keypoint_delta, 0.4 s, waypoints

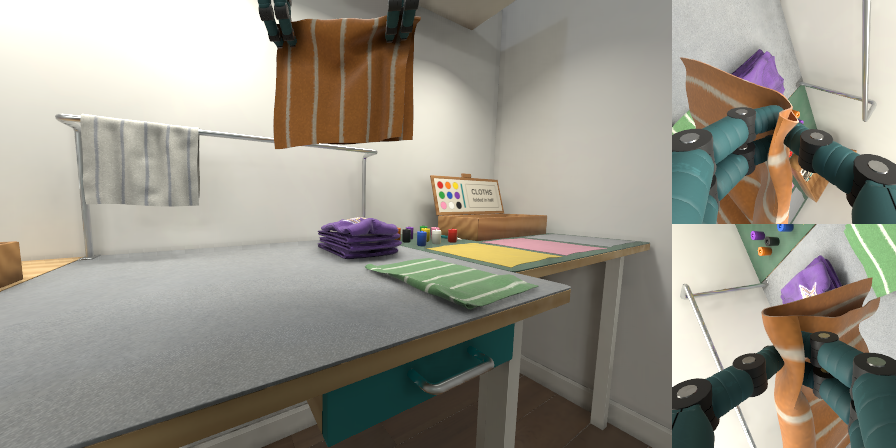R 99 -283 416, 7 67 73, -7 74 -67, 0, tips 0 -8 144, 12 6 145, -12 9 146. L -86 -283 433, 7 67 74, 6 -74 66, 0, tips 0 6 144, 12 -8 145, -12 -8 145. Base. Head 0 5. Camera 927, 0 9 100, 100 0 0

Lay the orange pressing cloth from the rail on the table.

R495572475569525455551526449t500512495i500492496m500488495 L520573553569525456552527450t500489494i500509496m500510496 B500500500 E500500
